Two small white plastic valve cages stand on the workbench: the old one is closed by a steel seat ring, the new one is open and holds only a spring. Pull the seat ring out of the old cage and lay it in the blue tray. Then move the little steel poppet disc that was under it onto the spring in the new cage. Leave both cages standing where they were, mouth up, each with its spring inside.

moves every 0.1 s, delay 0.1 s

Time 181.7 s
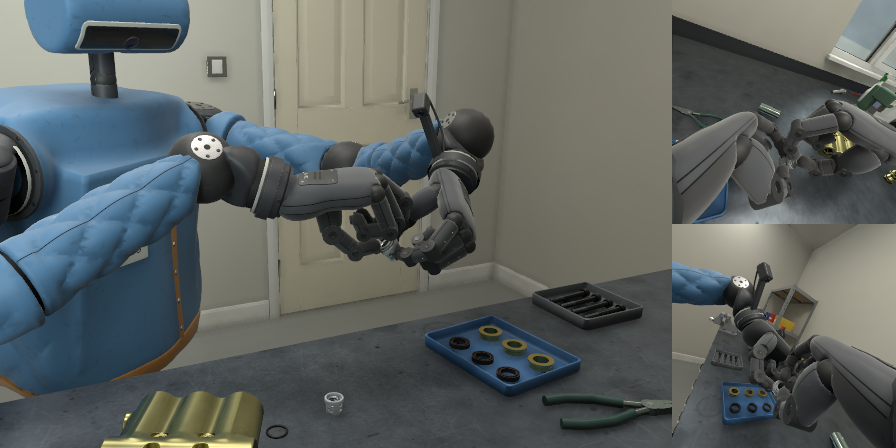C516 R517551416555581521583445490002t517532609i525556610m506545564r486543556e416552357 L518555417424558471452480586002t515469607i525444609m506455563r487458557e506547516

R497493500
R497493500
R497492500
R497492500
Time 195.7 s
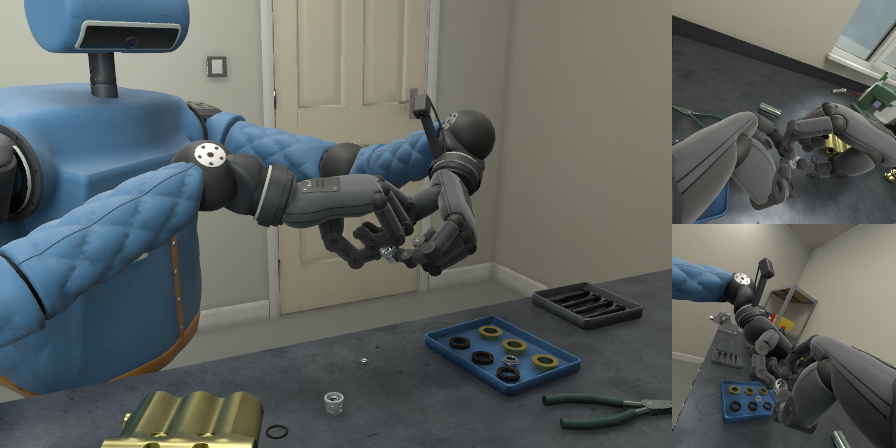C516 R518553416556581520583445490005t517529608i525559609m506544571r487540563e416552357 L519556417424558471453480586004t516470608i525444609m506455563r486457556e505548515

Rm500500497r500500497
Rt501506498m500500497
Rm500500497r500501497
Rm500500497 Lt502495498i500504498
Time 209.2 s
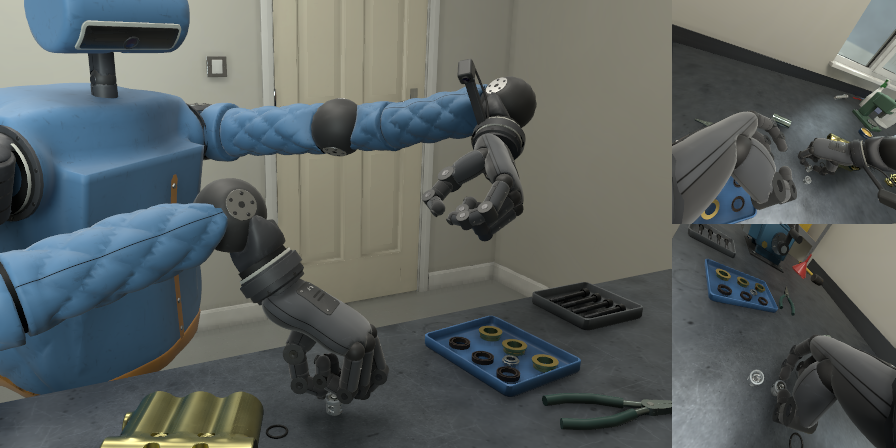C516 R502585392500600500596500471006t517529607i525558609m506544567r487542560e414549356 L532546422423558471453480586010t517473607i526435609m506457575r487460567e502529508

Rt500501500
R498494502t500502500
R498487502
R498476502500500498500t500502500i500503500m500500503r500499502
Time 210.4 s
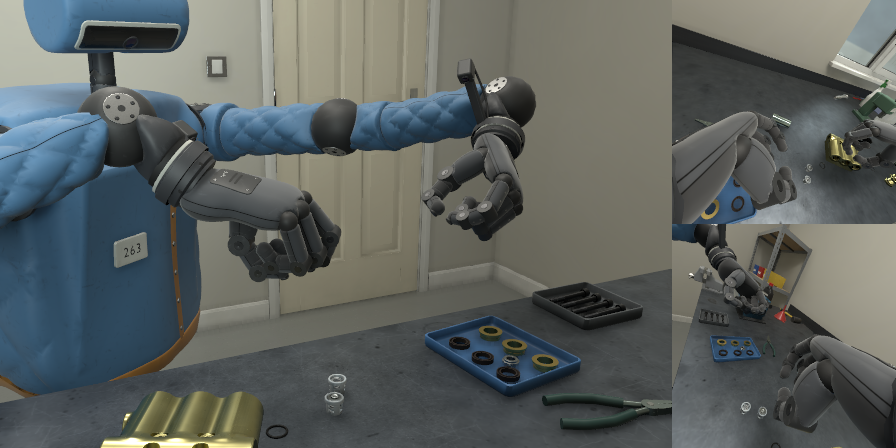C516 R491550397537591519591469472004t517531607i525561609m506544575r487540566e388539352 L532545422423558471453480586010t517473607i526435609m506457575r487460567e502529508

hold
hold
R500499501
R499498501
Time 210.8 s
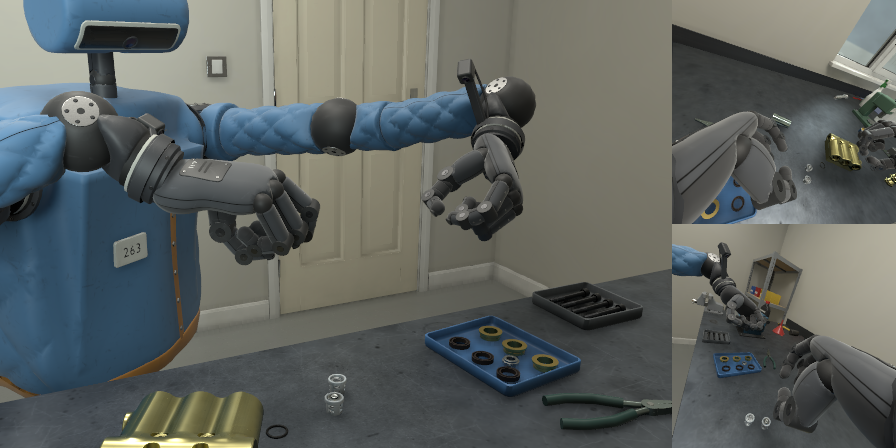C516 R489548398543588523589464472004t517531607i525561609m506544575r487540567e385539352 L532546422423558471453480586010t517473607i526435609m506457575r487460567e502529508

hold
hold
hold
hold
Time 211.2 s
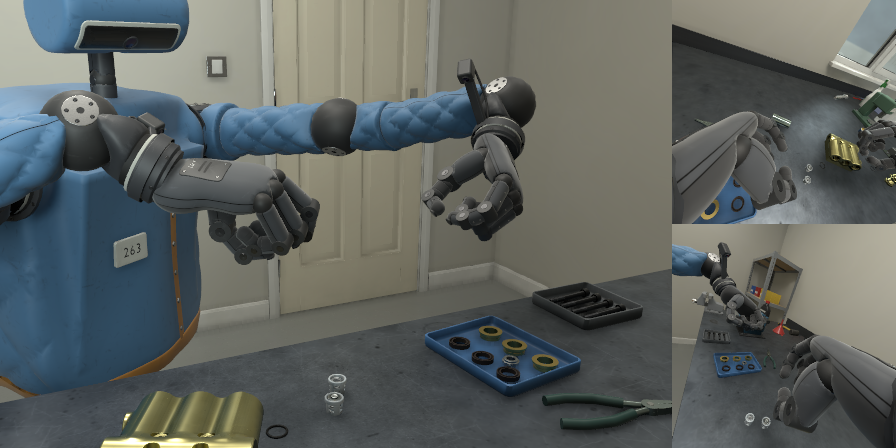C516 R489548398542588523589464472004t517531607i525561609m506544575r487540567e384539352 L532545422423558471453480586010t517473607i526435609m506457575r487460567e502529508

hold
hold
hold
hold
hold
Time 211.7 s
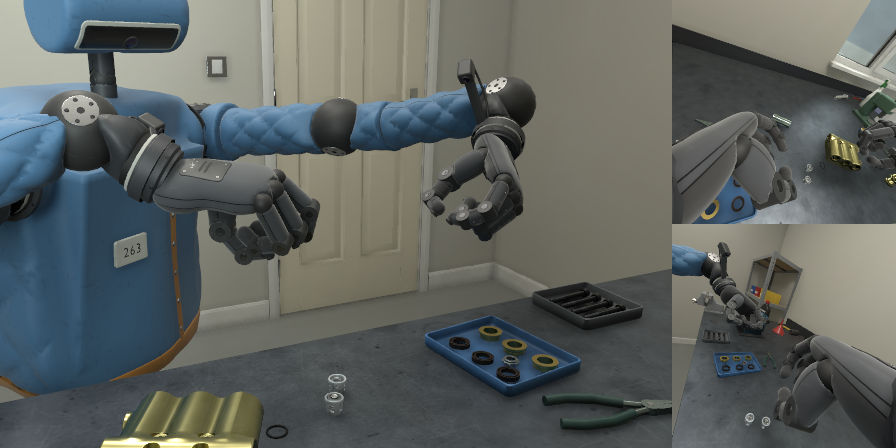C516 R489548398542588523589464472004t517531607i525561609m506544575r487540567e385539352 L532546422423558471453480586010t517473607i526435609m506457575r487460567e502529508

hold
hold
hold
hold
hold
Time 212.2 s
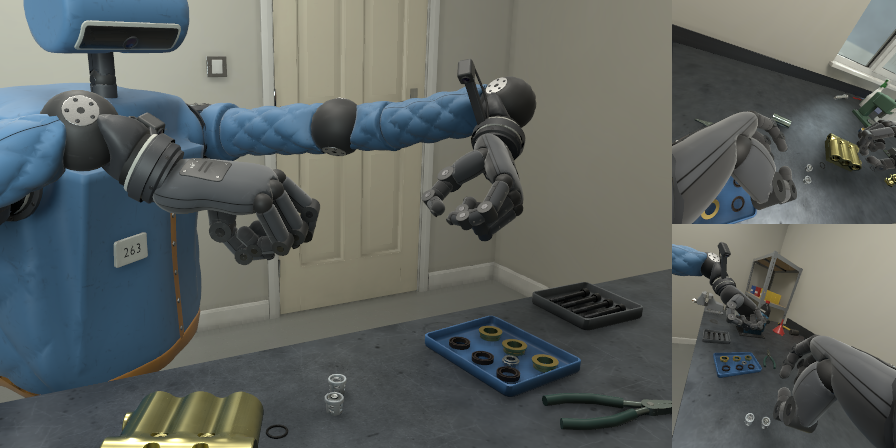C516 R489548398542588523589464472004t517531607i525561609m506544575r487540567e385539352 L532546422423558471453480586010t517473607i526435609m506457575r487460567e502529508

hold
hold
hold
hold
hold
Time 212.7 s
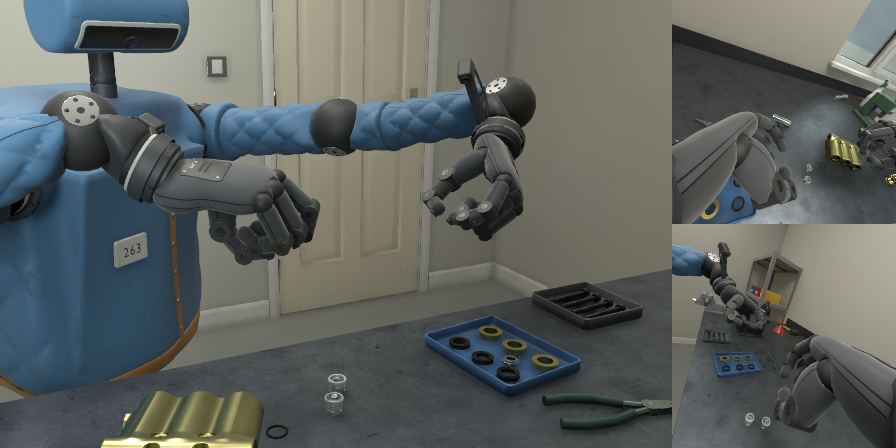C516 R489548398542588523589464472004t517531607i525561609m506544575r487540567e385539352 L532546422423558471453480586010t517473607i526435609m506457575r487460567e502529508

hold
hold
hold
hold
hold
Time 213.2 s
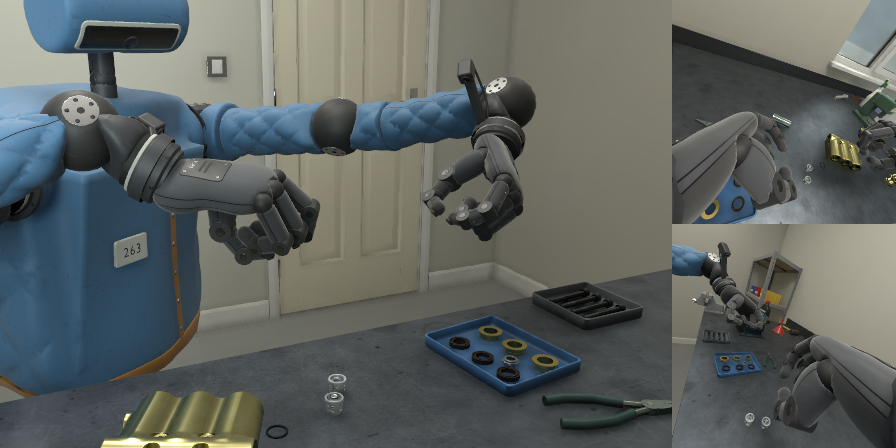C516 R489548398542588523589464472004t517531607i525561609m506544575r487540567e385539352 L532546422423558471453480586010t517473607i526435609m506457575r487460567e502529508

hold
hold
hold
hold
hold
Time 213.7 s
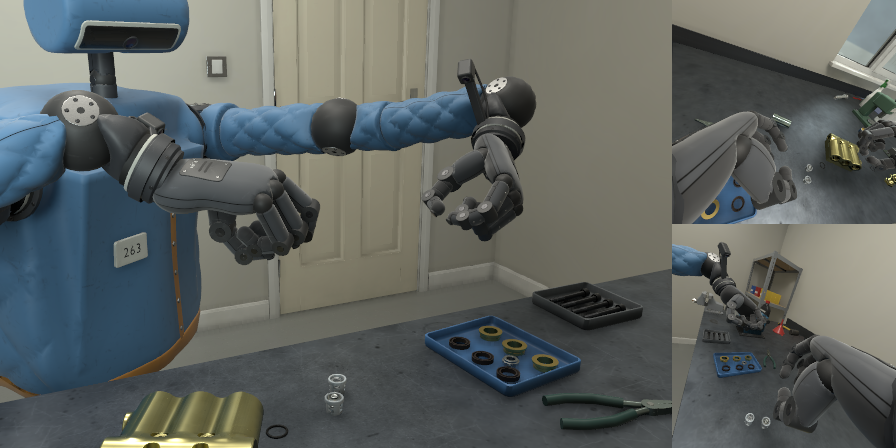C516 R489548398542588523589464472004t517531607i525561609m506544575r487540567e385539352 L532546422423558471453480586010t517473607i526435609m506457575r487460567e502529508

hold
hold
hold
hold
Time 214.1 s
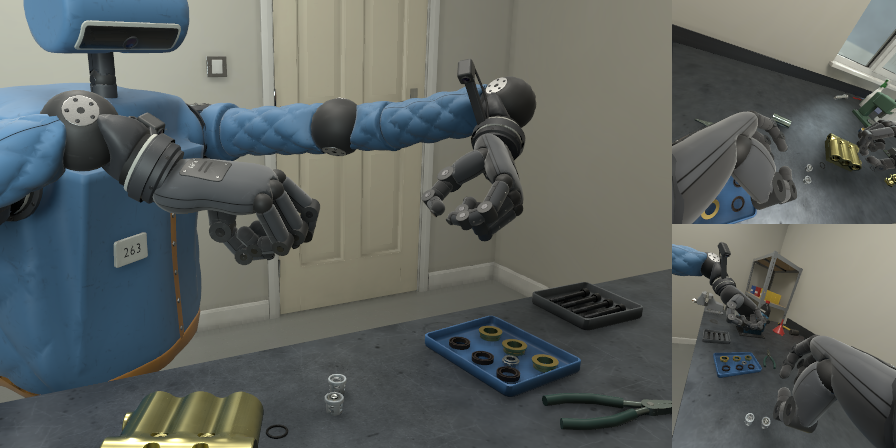C516 R489548398542588523589464472004t517531607i525561609m506544575r487540567e385539352 L532546422423558471453480586010t517473607i526435609m506457575r487460567e502529508

done
